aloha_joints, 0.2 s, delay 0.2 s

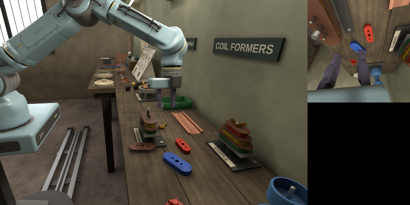R joints 0 48 -28 72 -8 71 41, 658 -200 965, -1 -19 -98, 100 7 -2, 36. Torso joints 503. Camera 476 -687 1165, 22 91 -36, 97 -23 3
[0.009, 0.846, -0.493, 1.257, -0.134, 1.241, 0.715, 0.49, 0.503]

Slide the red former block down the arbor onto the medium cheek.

[0.217, 1.092, -0.362, 0.921, -0.071, 1.377, 0.532, 0.50, 0.503]
